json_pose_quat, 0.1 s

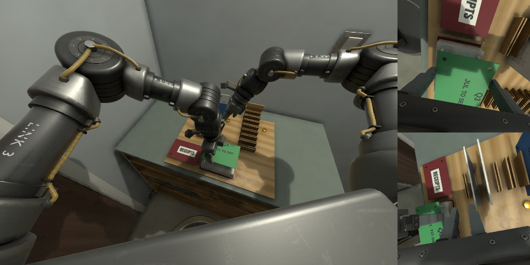R 535 -200 164, 3 45 -89, 85 -48 -21, 20. L 414 -137 114, 7 -20 -98, 85 -49 17, 104. Base. Camera 125 -14 611, 62 -11 -78, -18 -98 0
{"right": {"position": [0.535, -0.200, 0.164], "rotation": [0.192, -0.850, -0.474, -0.127], "gripper": 0.020}, "left": {"position": [0.414, -0.137, 0.114], "rotation": [0.106, 0.864, 0.492, -0.018], "gripper": 0.104}, "base": [0.000, 0.000, 0.000]}

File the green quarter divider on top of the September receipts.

{"right": {"position": [0.557, -0.189, 0.152], "rotation": [0.134, -0.847, -0.482, -0.176]}, "left": {"position": [0.410, -0.135, 0.102], "rotation": [0.050, 0.864, 0.497, -0.053], "gripper": 0.094}}
